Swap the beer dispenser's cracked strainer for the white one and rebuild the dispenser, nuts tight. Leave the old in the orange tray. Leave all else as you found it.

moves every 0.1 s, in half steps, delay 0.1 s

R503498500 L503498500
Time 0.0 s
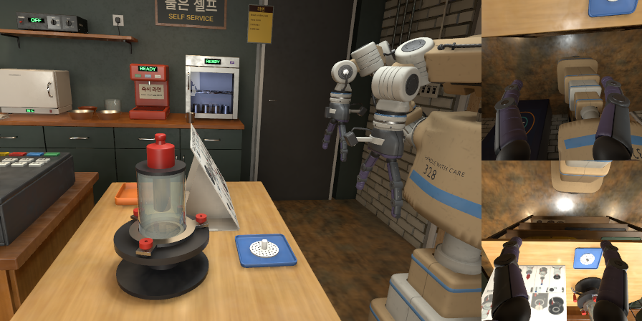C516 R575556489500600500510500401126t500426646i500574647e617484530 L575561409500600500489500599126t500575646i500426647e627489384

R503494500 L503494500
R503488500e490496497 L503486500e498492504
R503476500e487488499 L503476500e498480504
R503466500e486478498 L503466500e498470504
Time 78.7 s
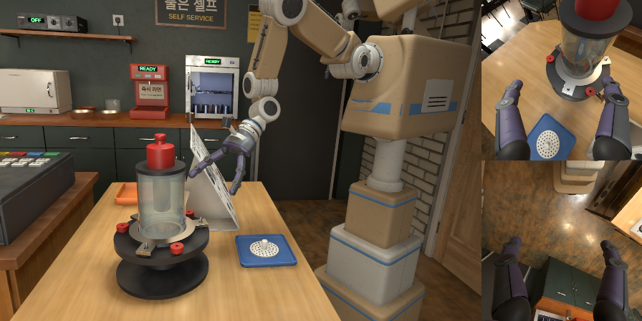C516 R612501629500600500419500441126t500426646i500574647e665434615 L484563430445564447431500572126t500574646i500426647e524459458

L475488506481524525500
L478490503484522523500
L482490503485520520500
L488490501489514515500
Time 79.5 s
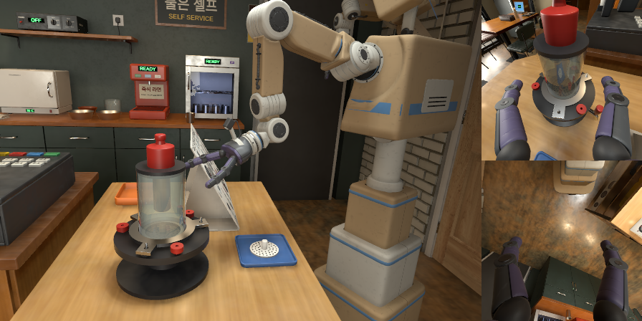C516 R612501629500600500419500441126t500426646i500574647e665434615 L476560432421539453449500586126t500574646i500426647e517469463

hold
hold
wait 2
L481498487
L458502471
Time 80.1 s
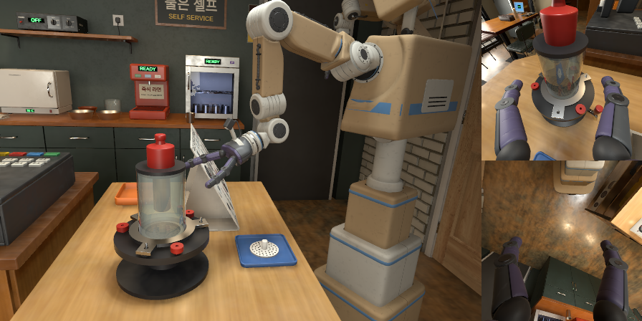C516 R612501629500600500419500441126t500426646i500574647e665434615 L476560432421539453449500586126t500574646i500426647e517469463

L437504459
R503498498 L432504455
L441500461
L461496472
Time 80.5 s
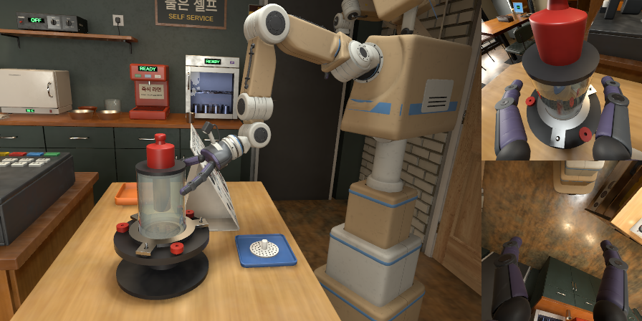C516 R612501629500600500419500441126t500426646i500574647e665434615 L462561423421539453449500586126t500574646i500426647e516472464

L482494485
hold
hold
hold
Lt500495500i500505500
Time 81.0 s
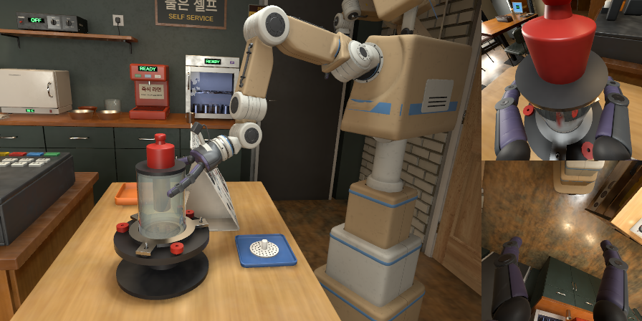C516 R612501629500600500419500441126t500426646i500574647e665434615 L458561421421539453449500586126t500574646i500426647e516473464

hold
Li500505500
Lt500497500i500504500
Lt500497500i500505500
Lt500497500i500504500
Lt500497500i500504500
Lt500497500i500504500
Li500504500
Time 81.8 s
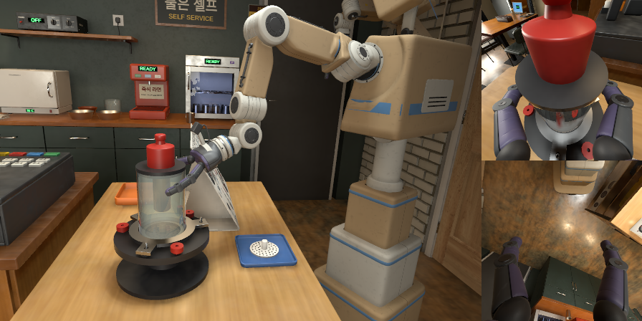C516 R612501629500600500419500441126t500426646i500574647e665434615 L458561421421539453449500586112t500565647i500437647e516473464

Lt500497500i500504500
Lt500497500i500504500
Lt500497500i500499500
Lt500501500i500501500
Lt500486501i500524501
Lt500469500i500548496
Lt500457496i500563486
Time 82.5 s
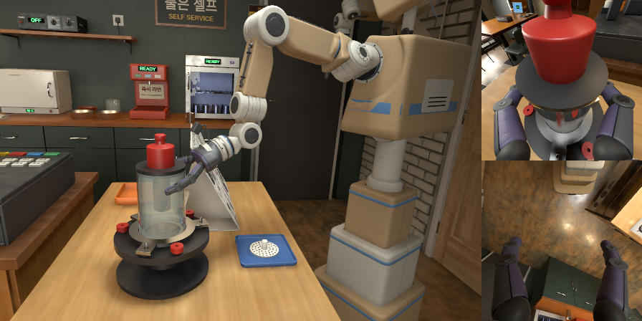C516 R612501629500600500419500441126t500426646i500574647e665434615 L458561421421539453449500586102t500560647i500442647e516473464

hold
Lt500457495i500563485
hold
Li500563484
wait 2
L504488499
L504476499
L502460499
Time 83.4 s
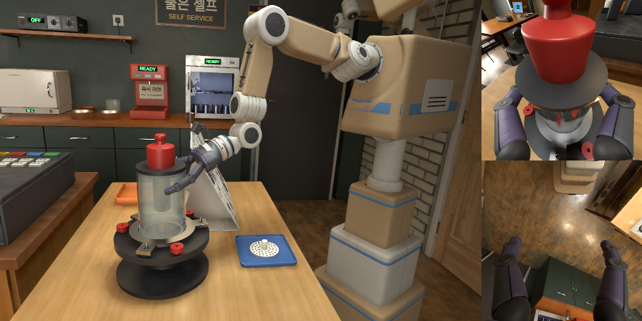C516 R612501629500600500419500441126t500426646i500574647e665434615 L458561421421539453449500586100t500559646i500443647e516472464

L501448502
L506444501
L511450495500496500500
L518466480500490500500
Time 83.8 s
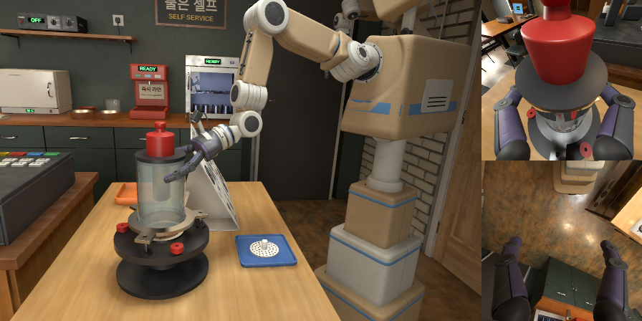C516 R612501629500600500419500441126t500426646i500574647e666434615 L458553421421539453449500586100t500559646i500443647e516466468

L529482465498484501500
L544492447500474500500
L556492434500466500500
L560490429498464501500
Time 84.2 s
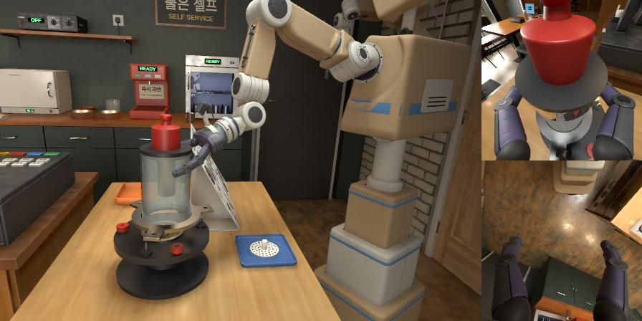C516 R612501629500600500419500441126t500426646i500574647e665434615 L463550413427540444439500579100t500559646i500443647e518462467

L563492426497462500500
L562494425499460498500
L563492422498460501500
L562492425498460501500
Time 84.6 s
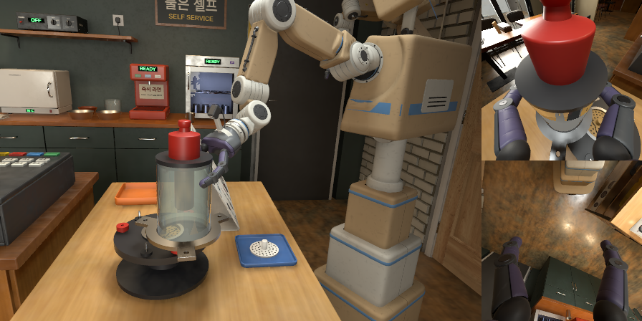C516 R612501629500600500419500441126t500426646i500574647e665434615 L476549397445540427420500560100t500559646i500443647e519464463

L564492424500460500500
L562492425499462498500
L561490423497462500500
L555492432498466501500
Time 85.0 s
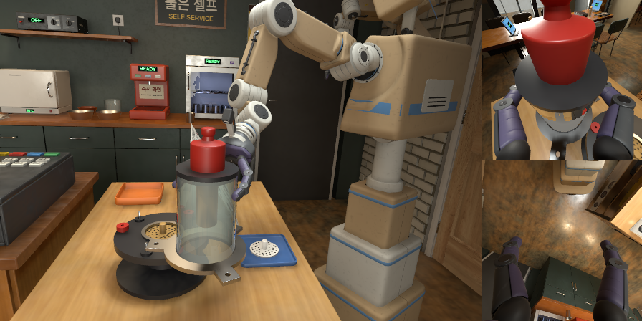C516 R612501629500600500419500441126t500426646i500574647e665434615 L488549380467540414406500535100t500559646i500443647e519468460

L547496445500472500500
L532508465500482500500
L519522482499490498500
L510544493
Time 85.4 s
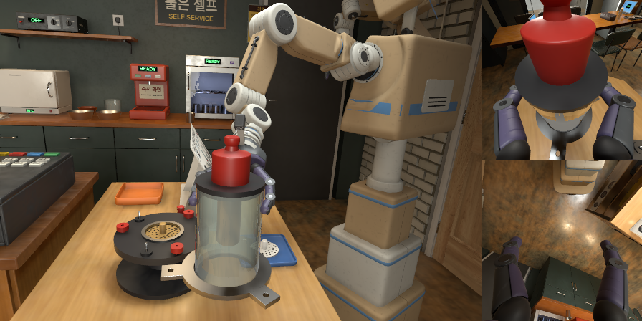C516 R612501629500600500419500441126t500426646i500574647e665434615 L498551368485540409401500516100t500558646i500443647e519474457

L506564498500498500500
L504574499
L504580502
L504578502
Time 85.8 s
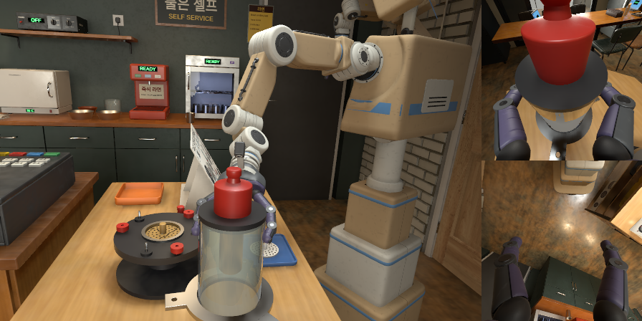C516 R612501629500600500419500441126t500426646i500574647e665434615 L499565367488540409401500513100t500559646i500443647e520487453

L506574501
L504560502
L504544502
L501528502
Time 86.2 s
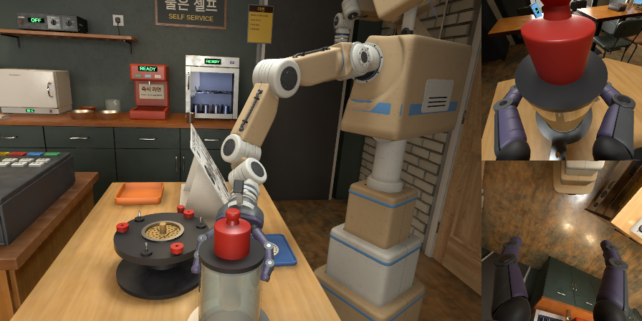C516 R612501629500600500419500441126t500426646i500574647e665434615 L499581367488540409401500513100t500558646i500442647e523504450

L504518502
L504508502
hold
hold
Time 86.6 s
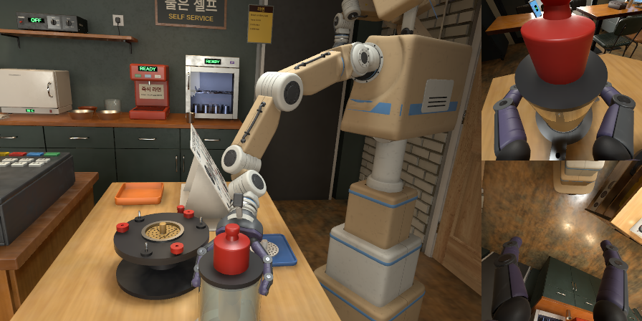C516 R612501629500600500419500441126t500426646i500574647e665434615 L499587367488539409401500513100t500558646i500442647e525510451

hold
L503498500t500478501i500534499
Lt500501500i500500501
Lt500502500i500498500
Lt500504500i500497500
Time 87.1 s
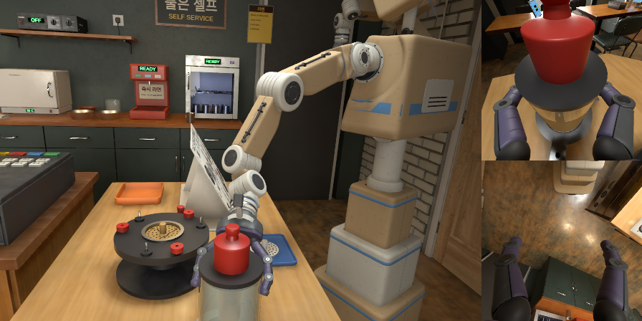C516 R612501629500600500419500441126t500426646i500574647e665434615 L499587367487539409401500514103t500560646i500440647e525510451

Lt500511499i500491500
L503498500t500514499i500485499
Lt500509500i500490500
Lt500502500i500497500
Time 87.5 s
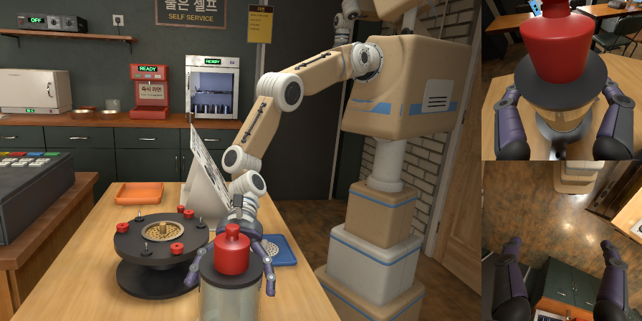C516 R612501629500600500419500441126t500426646i500574647e665434615 L499587367487539409401500514126t500573646i500428647e525510451

hold
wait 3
L504496509t500487500i500511499
L505494521t500486500
L507494534t500488500i500510499
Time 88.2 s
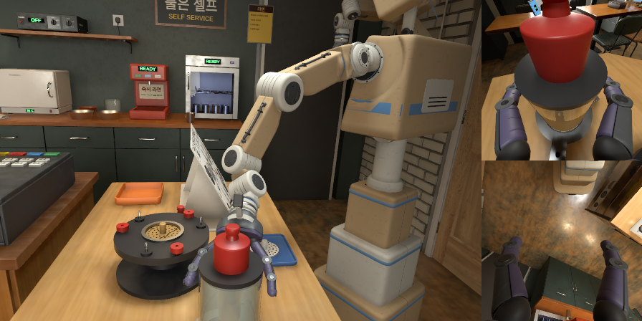C516 R612501629500600500419500441126t500426646i500574647e665434615 L499587368487539409401500514122t500570646i500431647e525510451

L509494545t500494500i500511500
L511494551t500506500i500513500
L511492554t500509500i500512500
L507488551502502499500i500512500
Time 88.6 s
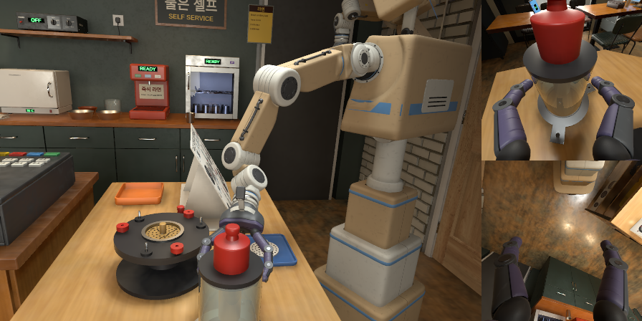C516 R612501629500600500419500441126t500426646i500574647e665434615 L500586377487540409401500514096t500559646i500446647e523506452

L502484548504506499500i500512500
L495476542509512499500i500512500
L490472541515516497500i500512500
L485466545519520496500i500512500
